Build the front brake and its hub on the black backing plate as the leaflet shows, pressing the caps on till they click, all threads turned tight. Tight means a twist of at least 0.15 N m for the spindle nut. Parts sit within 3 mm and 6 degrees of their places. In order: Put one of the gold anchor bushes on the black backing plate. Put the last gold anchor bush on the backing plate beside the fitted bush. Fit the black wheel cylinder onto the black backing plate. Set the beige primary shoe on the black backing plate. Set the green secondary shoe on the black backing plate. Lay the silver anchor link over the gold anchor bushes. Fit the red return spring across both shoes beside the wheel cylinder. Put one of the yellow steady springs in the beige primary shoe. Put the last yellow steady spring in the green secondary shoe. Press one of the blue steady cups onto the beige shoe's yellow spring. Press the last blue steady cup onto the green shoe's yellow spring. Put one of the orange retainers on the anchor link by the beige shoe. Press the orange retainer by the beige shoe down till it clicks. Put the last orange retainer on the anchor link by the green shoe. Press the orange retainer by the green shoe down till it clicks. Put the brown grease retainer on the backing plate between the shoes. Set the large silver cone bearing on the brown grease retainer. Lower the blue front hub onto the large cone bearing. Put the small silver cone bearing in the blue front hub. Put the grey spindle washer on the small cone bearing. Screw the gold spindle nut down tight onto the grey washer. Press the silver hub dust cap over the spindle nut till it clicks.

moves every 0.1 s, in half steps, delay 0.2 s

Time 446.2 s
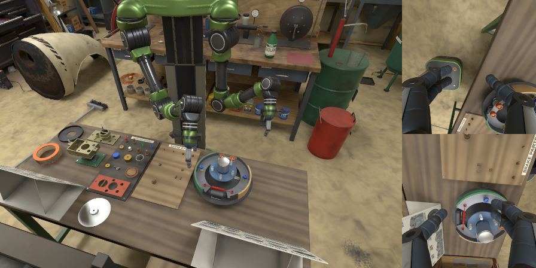C542 R488683424499600499511501599079t500451645i512548646m488547646e450675501 L583700486499600499496499400062t500540645i512461647m488461647e529697545

done
